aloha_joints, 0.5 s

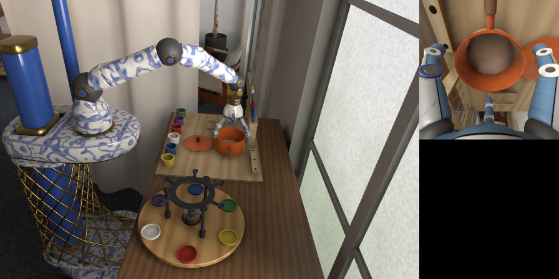R joints -3 59 27 69 -27 58 -118, 618 171 105, 0 0 -100, -87 50 0, 142, tips 0 -87 144, 75 43 144, -75 43 144. Torso joints 577. Base. Camera 555 -1045 840, -2 84 -54, 100 6 5
[-0.047, 1.030, 0.463, 1.211, -0.474, 1.006, -2.057, 1.00, 0.000, -0.087, 0.144, 0.075, 0.043, 0.144, -0.075, 0.043, 0.144, 0.577, 0.000, 0.000, 0.000]

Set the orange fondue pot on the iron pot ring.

[-0.055, 1.064, 0.451, 1.215, -0.485, 0.967, -2.046, 0.86, 0.000, -0.074, 0.146, 0.064, 0.037, 0.147, -0.062, 0.036, 0.147, 0.577, 0.000, 0.000, 0.000]
